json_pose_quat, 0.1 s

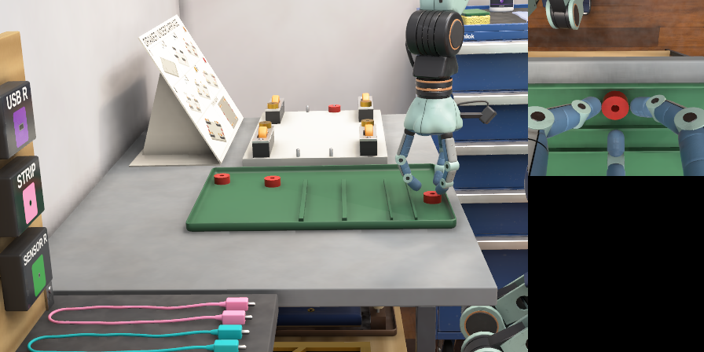R 227 299 799, 1 1 -100, 40 92 1, 34, tips 0 -25 146, 21 13 146, -22 12 146. Base. Camera 217 1754 1238, 19 -94 -28, -98 -19 -4
{"arm": {"position": [0.227, 0.299, 0.799], "rotation": [0.003, 0.205, 0.979, 0.004], "gripper": 0.034, "thumb": [0.000, -0.025, 0.146], "index": [0.021, 0.013, 0.146], "middle": [-0.022, 0.012, 0.146]}, "base": [0.000, 0.000, 0.000]}

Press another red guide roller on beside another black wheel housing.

{"arm": {"position": [0.227, 0.299, 0.789], "thumb": [0.000, -0.026, 0.147], "index": [0.021, 0.013, 0.147], "middle": [-0.022, 0.012, 0.147]}}
